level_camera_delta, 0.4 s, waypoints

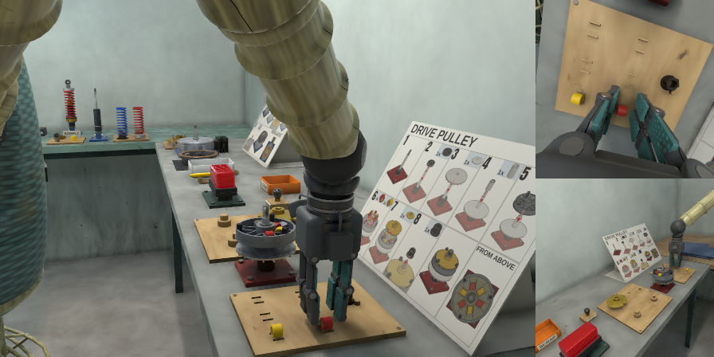R 81 344 645, -2 100 7, 96 0 26, 29. Camera 1186, 0 23 97, 100 0 0

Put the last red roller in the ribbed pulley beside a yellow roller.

R500502500500500500500
